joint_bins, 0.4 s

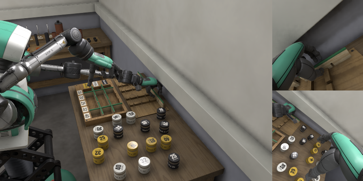R joints 11 127 35 118 114 -71 46, 429 -222 1189, 0 0 -100, 100 0 0, 96, tips 15 -12 123, 24 105 124, 6 106 125, -10 40 67, -22 39 60. L joints 79 6 -67 54 14 -54 58, 768 9 908, 39 1 -92, -92 -1 -39, 23, tips 15 -28 124, 24 -66 126, 6 -66 125, -10 -40 66, -21 -39 60. Torso joints 211. Base. Camera 280 -1004 1642, 29 80 -54, 94 -34 -1

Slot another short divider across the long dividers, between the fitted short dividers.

128 128 128 128 128 128 128 255 128 128 128 128 128 128 128 128 128 128 128 128 128 128 128 137 113 136 96 155 125 100 25 128 124 128 128 134 127 128 132 128 128 128 128 128 128 128 128 128 128 128
